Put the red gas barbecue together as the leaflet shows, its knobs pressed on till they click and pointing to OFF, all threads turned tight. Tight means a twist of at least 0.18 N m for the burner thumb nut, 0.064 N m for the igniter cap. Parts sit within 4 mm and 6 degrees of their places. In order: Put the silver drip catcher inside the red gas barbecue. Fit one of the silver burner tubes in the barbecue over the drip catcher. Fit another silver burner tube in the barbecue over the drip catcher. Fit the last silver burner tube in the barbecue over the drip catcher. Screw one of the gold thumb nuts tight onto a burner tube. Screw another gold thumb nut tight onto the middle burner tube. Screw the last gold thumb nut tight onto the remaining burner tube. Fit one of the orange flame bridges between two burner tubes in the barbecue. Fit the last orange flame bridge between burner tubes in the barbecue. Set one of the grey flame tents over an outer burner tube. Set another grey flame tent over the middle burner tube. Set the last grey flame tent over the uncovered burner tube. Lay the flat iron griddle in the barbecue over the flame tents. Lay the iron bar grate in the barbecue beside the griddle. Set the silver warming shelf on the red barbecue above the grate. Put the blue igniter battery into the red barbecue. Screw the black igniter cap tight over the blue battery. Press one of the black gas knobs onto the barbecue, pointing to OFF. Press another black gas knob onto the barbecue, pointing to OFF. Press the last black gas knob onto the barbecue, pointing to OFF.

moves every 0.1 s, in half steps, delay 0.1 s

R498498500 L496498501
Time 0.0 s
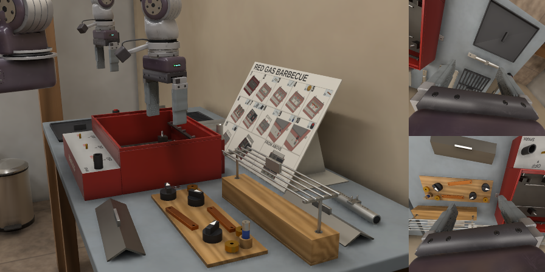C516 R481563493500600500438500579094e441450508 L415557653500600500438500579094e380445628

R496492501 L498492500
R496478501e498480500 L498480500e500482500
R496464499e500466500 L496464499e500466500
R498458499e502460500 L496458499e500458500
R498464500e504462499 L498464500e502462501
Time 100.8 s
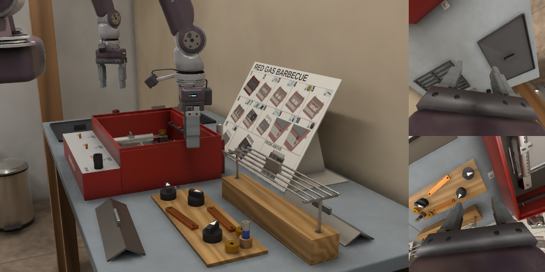C516 R494582506499600501486499599064e462463500 L418573656500600500404500527064e398456627

R531510381498480499500
R532510383498476499500
R532508383498472500500
R531508381498470499500
R531512381498470499500
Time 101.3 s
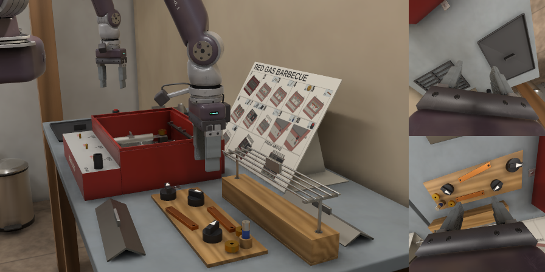C516 R503584475500600501466499594064e466468480 L418573656500600500404500527064e398456627

R532518383498470499500
R529528390498470499500
R523546408498474499500
R517558432498480499500
R510552463498488499500
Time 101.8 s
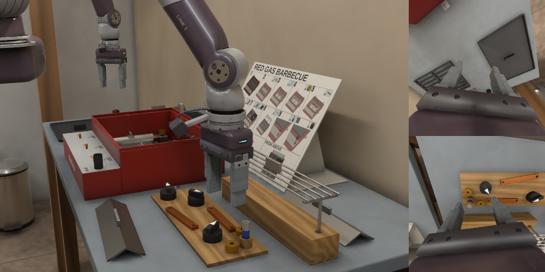C516 R511591446500600501442499582064e467483462 L419573655500600500404500527064e398456627

R503538485
R499520496500498498500
hold
hold
hold
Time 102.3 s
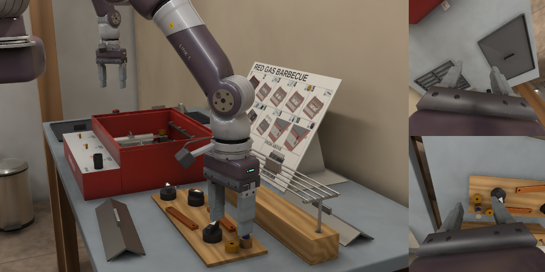C516 R513600441500600501437500578064e468493459 L419573656500600500404500527064e398456627

hold
hold
R497498505
hold
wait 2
R500508502500500500478
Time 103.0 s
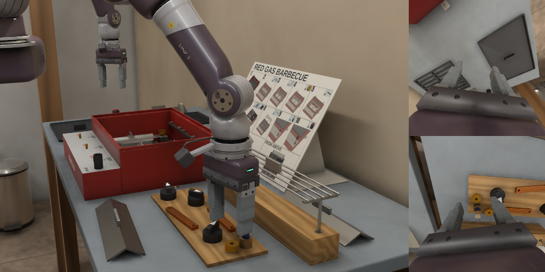C516 R513600442500600500437500578064e468493460 L419573656500600500404500527064e398456627

R501520504
R501530504
R500534502
R500532500
R500526500
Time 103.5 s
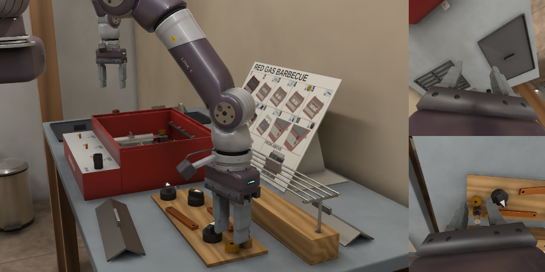C516 R513607442500600501437499578042e468499460 L419573656500600500404500527064e398456627

R498516500
R498506500
R498502500
hold
hold
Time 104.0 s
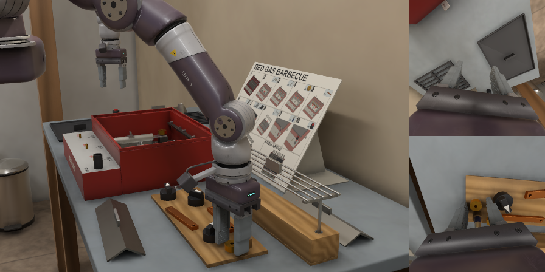C516 R513611442500600500437500578042e468504460 L419573655500600500404500527064e398456627

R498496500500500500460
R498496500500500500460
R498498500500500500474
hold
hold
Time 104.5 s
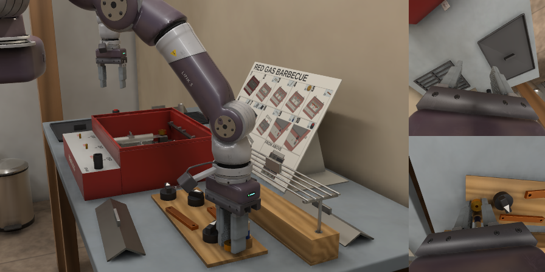C516 R514611442500600500437500578025e468504460 L419573655500600500404500527064e398456627

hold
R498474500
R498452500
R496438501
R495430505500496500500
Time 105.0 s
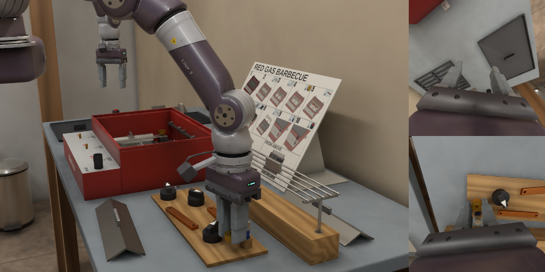C516 R514605442500600500437500578025e468499460 L419573655500600500404500527064e398456627

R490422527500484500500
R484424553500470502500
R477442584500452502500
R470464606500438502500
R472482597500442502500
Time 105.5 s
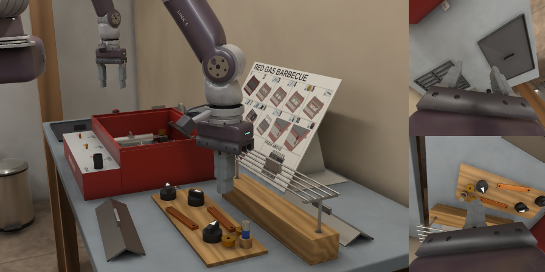C516 R510588456501600500418501557000e467478467 L418573655500600500404500527064e398456627

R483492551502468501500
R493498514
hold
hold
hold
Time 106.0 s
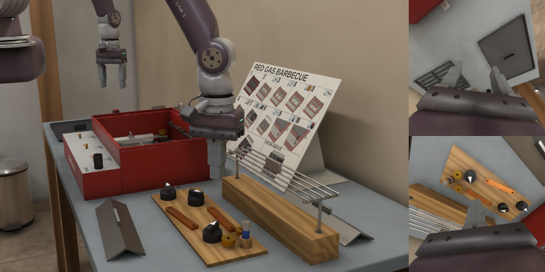C516 R507586466500600500408500540000e467473474 L419573655500600500404500527064e398456627

R498498500500502500540
R499498494500516500540
R501500487500532500540
R504502481500550500528
R503502477498564500500
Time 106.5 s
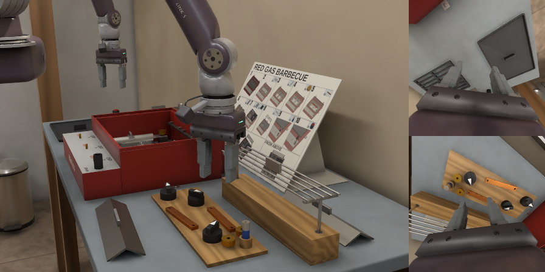C516 R508586464500600500416500555060e467473473 L418573656500600500404500527064e398456627

R502502475498572500500
R506502472500574498500
R506502472500574498500
R504502472500572500500
R504502472500572500500
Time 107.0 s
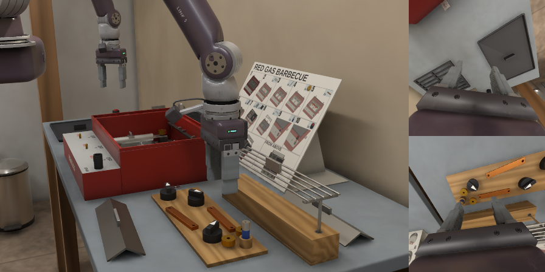C516 R509587457500600500470500595064e467476469 L419573656500600500404500527064e398456627

R504506474500574500500
R506508474500574500500
R504510472500572500500
R504516474498566499500
R503522479498558500500
